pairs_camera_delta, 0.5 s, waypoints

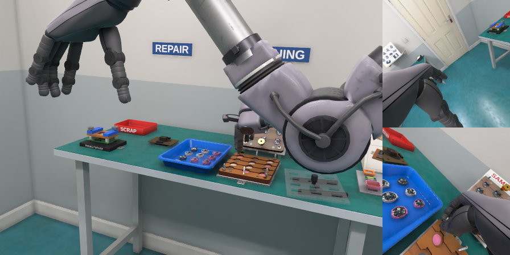R 179 78 1216, -4 94 35, 6 -35 94, 5, tips 15 41 125, 22 62 125, 5 60 126, -11 40 66, -27 38 59. L -148 -54 476, -4 97 25, 91 13 -38, 96, tips 15 12 123, 26 -105 124, 5 -106 125, -16 -106 122, -40 -102 103. Base. Camera 421, 4 -97 -25

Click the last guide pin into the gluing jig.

R: position x=+0 y=+5 z=+1 rotation rx=+0.1 ry=+0.0 rz=+0.0 grip=-3 thumb thumb_x=+0 thumb_y=+1 thumb_z=-1 index index_x=+0 index_y=-1 index_z=+0 middle middle_x=+0 middle_y=-3 middle_z=-1 ring ring_x=+0 ring_y=+0 ring_z=-3 little little_x=+0 little_y=+0 little_z=-2 | L: position x=+0 y=+0 z=+0 | base forward=+0 left=+0 turn_left=+0.0
